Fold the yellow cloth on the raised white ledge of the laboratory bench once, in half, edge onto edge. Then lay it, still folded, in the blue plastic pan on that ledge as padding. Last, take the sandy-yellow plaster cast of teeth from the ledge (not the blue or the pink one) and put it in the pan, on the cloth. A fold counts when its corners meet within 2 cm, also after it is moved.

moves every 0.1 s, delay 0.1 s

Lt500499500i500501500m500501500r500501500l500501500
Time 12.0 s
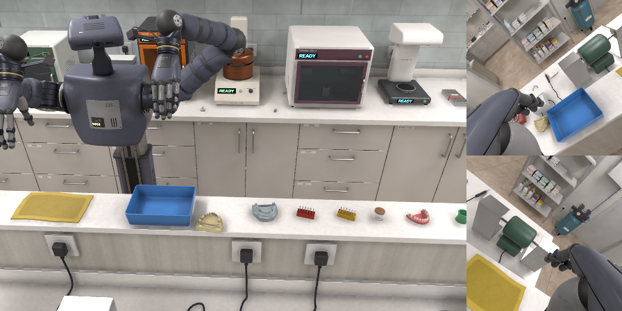C534 R358634477500600500495500400096t515488623i521606624m504606625r487607622l472604602e288615530 L452623497500600500505500600096t515512623i521394624m504394625r487393622l472396602e499606580

R496497500 Lt500491501i500509501m500509500r500509500l500507504
R490492501 Lt500489501i500513501m500512500r500512500l500508504
R482485501 Lt500485501i500514501m500512500r500512500
R475480501 Lt500487500i500512500m500512500r500512500l501507503
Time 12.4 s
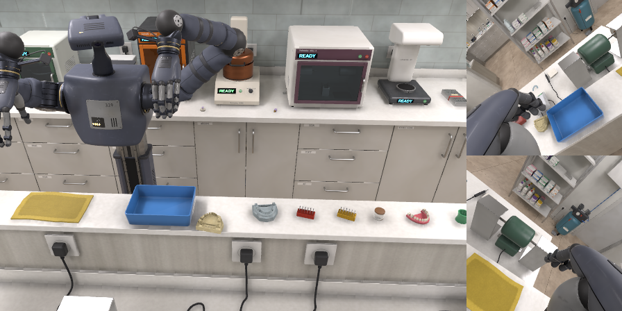C534 R355631478500600500495500400096t515488623i521606624m504606625r487607622l472604602e287615531 L452623497500600500505500600083t515502624i521406625m504404625r487403622l472403606e499606580

R475481502 Lt500488500i500511500m500512500r500512500l501508503
R481485501 Lt500487500i500511500m500512500r500512500l500516502
R490491500 Lt500488500i500511500m500512500r500512500l500515501
R497497500 L501500500t500495500i500502500m500501500r500506500l500507500
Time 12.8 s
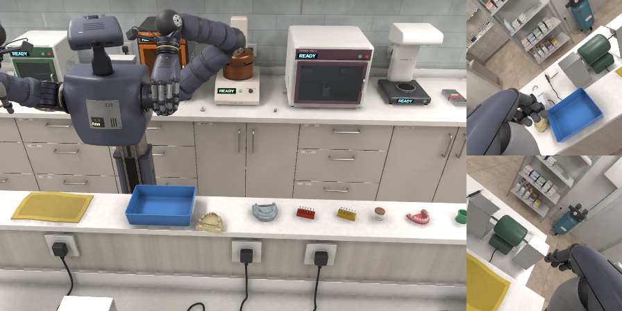C534 R345624478500600500495500400096t515488623i521606624m504606625r487607622l472604602e283614535 L451623497500600500505500600049t515485625i521422626m504420625r488420622l472420609e499606580

R500500500 Lt501483497i500508499m500504499r500505500l500503500
Lt500501500i500502500m500501500l500502500
Lt501489498i500510499m500507499
L500500501t500501501i500501500m500501500
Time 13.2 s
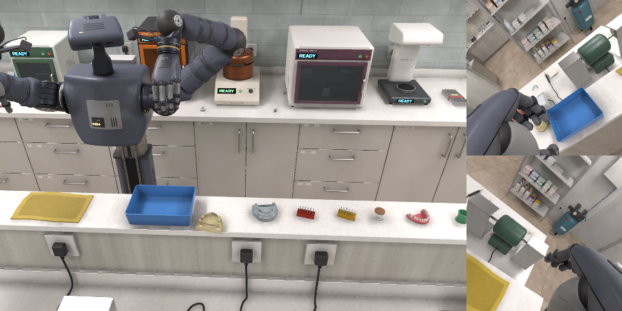C534 R345624478500600500495500400096t515488623i521606624m504606625r487607622l472604602e283614535 L452623497500600500505500600036t515477624i521428625m504424625r488425622l472423609e499606580

L503500502t500504501i500498500m500502500
L509501503t499507501
L515502505501501501500
L520504507502502501500e510512508
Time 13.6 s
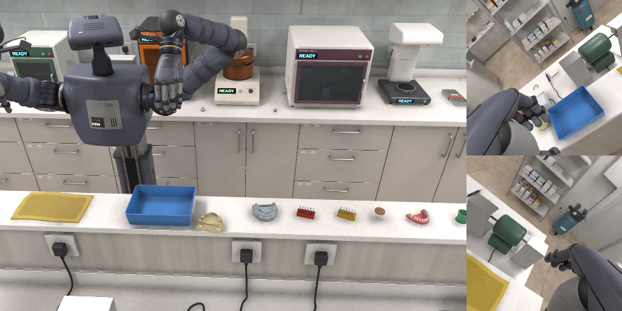C534 R345624478500600500495500400096t515488623i521606624m504606625r487607622l472604602e283614535 L455624499499600501505499600039t515480624i521426625m504426625r488425622l472423609e502608581

L524506509502503502500e511515510
L527508512502504502500e514520510
L529511513503505502500e516525509
L530515514504507503500e517529508
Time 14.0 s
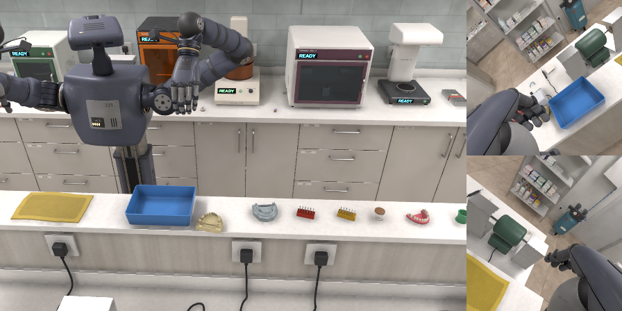C534 R345624478500600500495500400096t515488623i521606624m504606625r487607622l472604602e283614535 L465627503497600503510497599040t515481624i521426625m504426625r488425622l472423609e506614585

L529520514504509504500e518534506
L527524514504512504500e517537503
L523528513504515504500e516541499
L517530511503518504500e514543494
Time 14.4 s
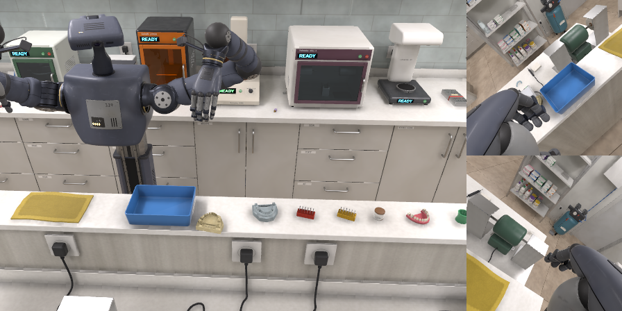C534 R345624478500600500495500400096t515488623i521606624m504606625r487607622l472604602e283614535 L478638510491599511529492595040t515481624i521426625m504426625r488425622l472423609e516634587

L509533507503522504500e511543487
L502534504502526504500e508545480
L495533500500530504500e504544474
Re500499500 L487531497499534504500e500541467
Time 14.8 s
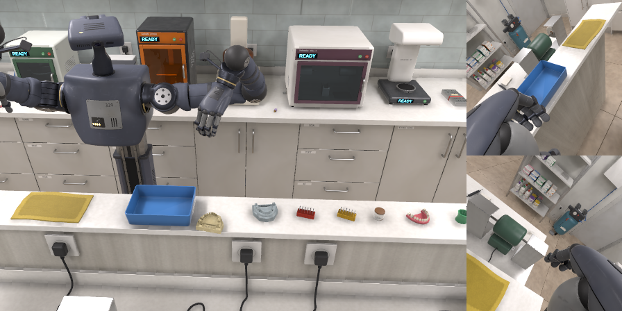C534 R345624478500600500495500400096t515488623i521606624m504606625r487607622l472604602e283614535 L480650512490598516559493581040t515481624i521426625m504426625r488425622l472423609e519650581

L479529495498537503500e496537461
L471523491495540501500e490531453
L464518487494540501500e484526446
L457512479494537503500e478517442
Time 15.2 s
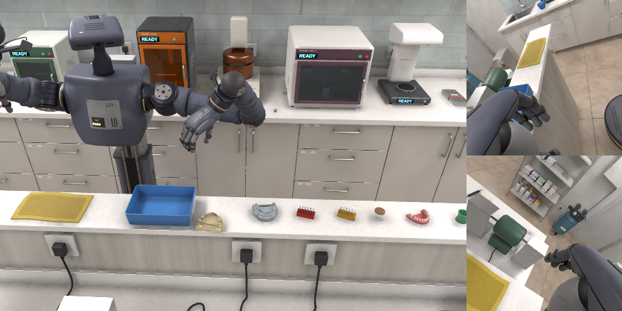C534 R345624478500600500495500400096t515488623i521606624m504606625r487607622l472604602e283614535 L468663508496599514596499528040t515481624i521426625m504426625r488425622l472423609e515668558

L448508471495529506500e474511444
L439504464498520509500e469505445
L431502461501513510500e465502448
L425501462503508509500e461495450
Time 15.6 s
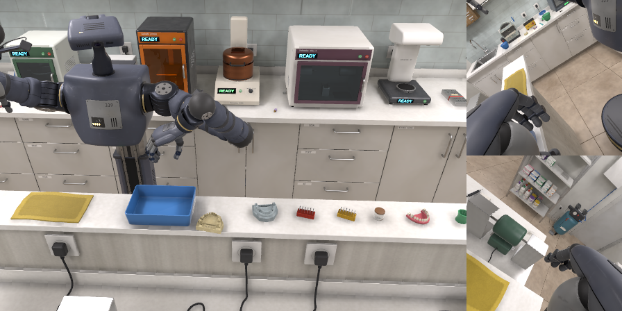C534 R345624478500600500495500400096t515488623i521606624m504606625r487607622l472604602e283614535 L442665493490599513599511493040t515481624i521426625m504426625r488425622l472423609e501671533

L422500465503504507500e459490455
L420500469503502505500e457486460
L421501474e456484465
L423503479501499501500e457482471
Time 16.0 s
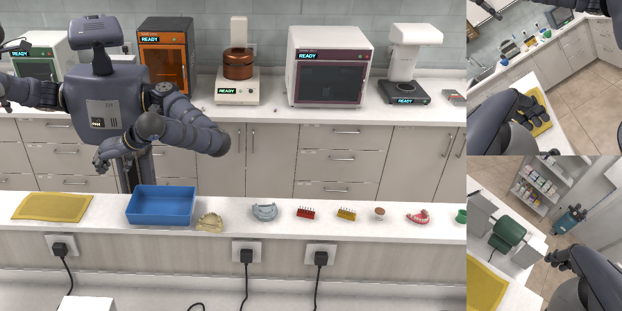C534 R345624478500600500495500400096t515488623i521606624m504606625r487607622l472604602e283614535 L407665480484597519598518488040t515481624i521426625m504426625r488425622l472423609e482665515

L427504484500499499500e456480475
Re500499500 L432505487498498498500e457479480
L437507490496497497500e460479485
L444508492495497496500e462479489
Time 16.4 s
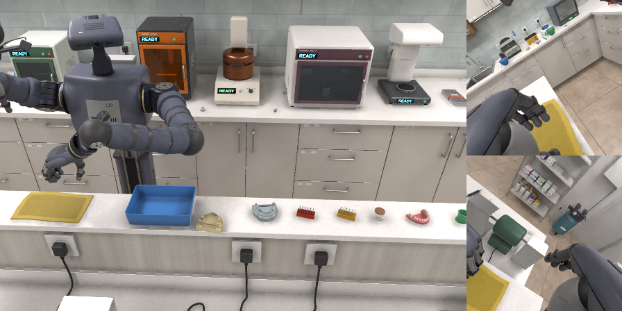C534 R345624478500600500495500400096t515488623i521606624m504606625r487607622l472604602e283614535 L376668474489598517598513489040t515481624i521426625m504426625r488425622l472423609e462655505

L450507494495497496500e464480492
L457507495495497496500e469482496
L463507495494497497500e473484498
L470507495494498497500e475487499
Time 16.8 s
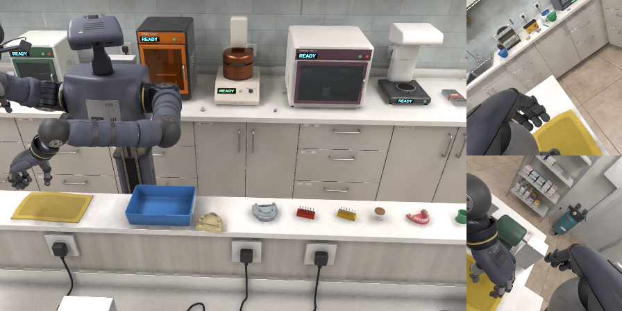C534 R345624478500600500495500400096t515488623i521606624m504606625r487607622l472604602e283614535 L359671472495599510599506490040t515481624i521426625m504426625r488425622l472423609e450648503

L475505496495498497500e478489500
L480504497495498498500e484490501
L486503498496499499500e489492501
L491501499497499499500
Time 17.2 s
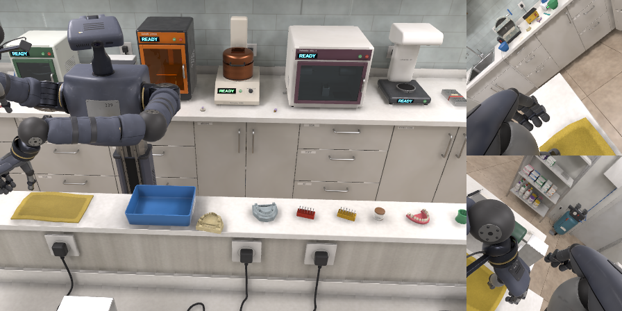C534 R345624478500600500495500400096t515488623i521606624m504606625r487607622l472604602e283614535 L348673470499600501600501493040t515481624i521426625m504426625r488425622l472423609e439642503

L496501500
L499500500
hold
hold
L498508500
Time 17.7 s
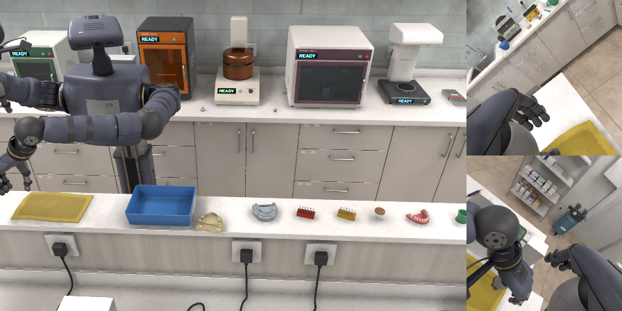C534 R345624478500600500495500400096t515488623i521606624m504606625r487607622l472604602e283614535 L347674470500600500600500493040t515481624i521426625m504426625r488425622l472423609e438642503

L496517501
L495521501
L496520500
L498517500
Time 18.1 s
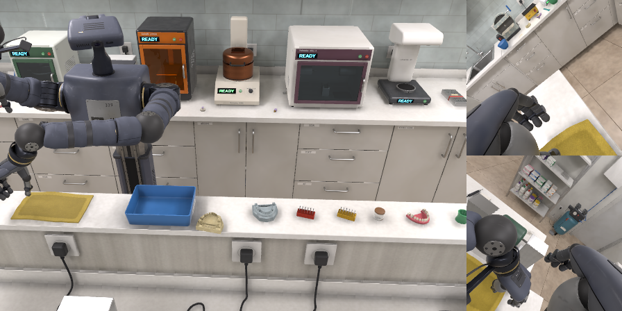C534 R345624478500600500495500400096t515488623i521606624m504606625r487607622l472604602e283614535 L345680470500600500600500493040t515481624i521426625m504426625r488425622l472423609e437645503

L500514501
L500510501
L500509500e501501500
L500509500
